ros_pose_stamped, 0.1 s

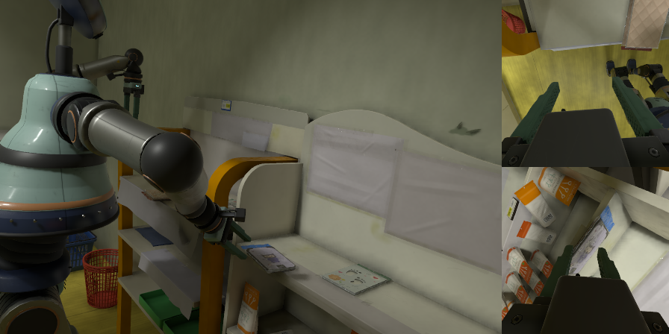R 401 -309 944, 79 8 -61, 53 43 73, 37. L 370 405 1186, 0 0 -100, 0 -100 0, 80. Camera -192 -1009 1321, 63 75 -18, 78 -62 11
right_pose: {position: {x: 0.4013, y: -0.3095, z: 0.9440}, orientation: {x: 0.465, y: 0.768, z: 0.264, w: 0.352}}
right_gripper: {position: 0.0367}
left_pose: {position: {x: 0.3698, y: 0.4049, z: 1.1857}, orientation: {x: 1.000, y: 0.000, z: 0.000, w: 0.000}}
left_gripper: {position: 0.0800}

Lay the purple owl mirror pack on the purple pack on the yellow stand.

right_pose: {position: {x: 0.4007, y: -0.3126, z: 0.9387}, orientation: {x: 0.475, y: 0.729, z: 0.316, w: 0.379}}
left_pose: {position: {x: 0.3698, y: 0.4049, z: 1.1856}, orientation: {x: 1.000, y: 0.000, z: 0.000, w: 0.000}}
